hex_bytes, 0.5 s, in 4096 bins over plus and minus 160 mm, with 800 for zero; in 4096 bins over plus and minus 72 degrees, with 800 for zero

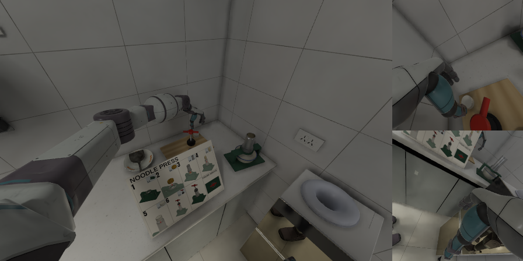R 352 729 24, 0 100 -1, -29 1 96, 119, tips 21 -14 152, 30 130 154, 6 130 154. L 8 623 858, 0 100 -1, -72 0 -69, 73, tips 21 -11 153, 30 -104 154, 5 -104 154. Base. Head 18 38. Camera 754, 0 62 78, 100 0 0

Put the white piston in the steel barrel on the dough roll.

8008008008008008000008008008008008008008008008007AF809ACB80480081E634800800800800800800800800800800800800800800
